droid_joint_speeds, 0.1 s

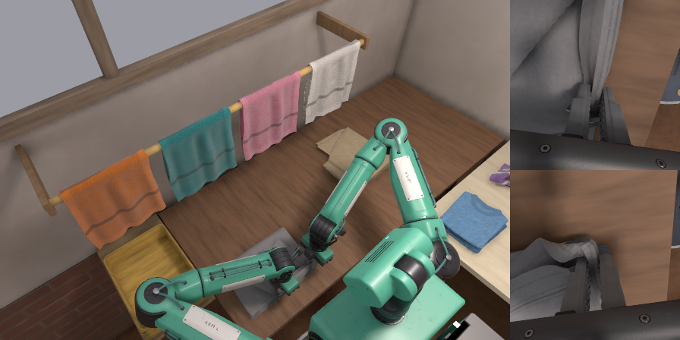R joints 113 28 -118 137 -90 57 14, 352 -69 42, 0 12 -99, -100 0 0, 11. L joints 101 30 -106 137 88 -71 16, 346 66 39, 0 -9 -100, -100 -1 0, 11. Torso joints 465. Base. Camera -29 412 1258, 54 -37 -76, -60 -80 -4

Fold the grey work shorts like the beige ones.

[-0.02, 0.02, -0.03, 0.00, -0.04, -0.01, -0.02, 0.95, -0.04, 0.01, -0.03, -0.03, -0.05, 0.01, -0.03, 0.95, 0.000, 0.000, 0.000, 0.00]
